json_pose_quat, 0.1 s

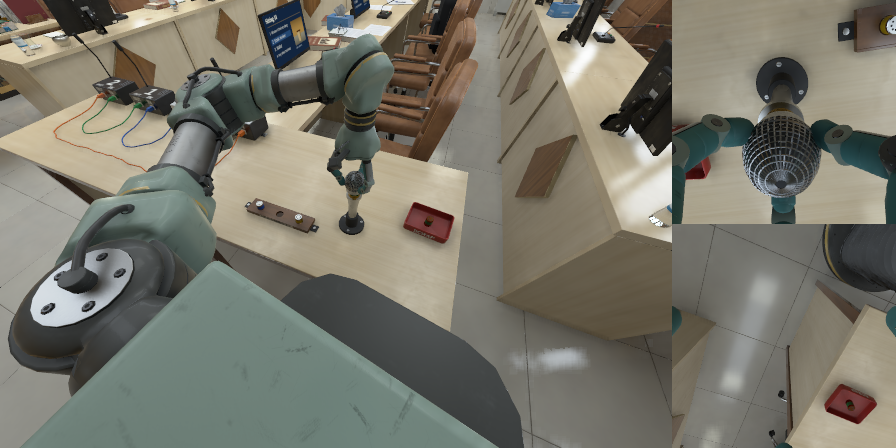R 380 -346 358, 0 0 -100, 0 100 0, 142, tips 0 -82 147, 71 41 147, -71 41 147. L 463 212 183, 0 0 -100, -49 87 0, 44, tips 0 28 146, 27 -16 146, -26 -16 146. Base. Head 31 54. Camera 88 38 568, 50 31 -81, 52 -86 0
{"right": {"position": [0.380, -0.346, 0.358], "rotation": [0.000, 0.000, -1.000, -0.001], "gripper": 0.142, "thumb": [0.000, -0.082, 0.147], "index": [0.071, 0.041, 0.147], "middle": [-0.071, 0.041, 0.147]}, "left": {"position": [0.463, 0.212, 0.183], "rotation": [0.002, -0.255, 0.967, 0.000], "gripper": 0.044, "thumb": [0.000, 0.028, 0.146], "index": [0.027, -0.016, 0.146], "middle": [-0.026, -0.016, 0.146]}, "base": [0.000, 0.000, 0.000], "head": [0.544, 0.940]}

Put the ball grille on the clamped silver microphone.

{"left": {"position": [0.463, 0.213, 0.172], "gripper": 0.029, "thumb": [0.000, 0.006, 0.137], "index": [-0.003, 0.001, 0.131], "middle": [0.001, 0.002, 0.131]}}
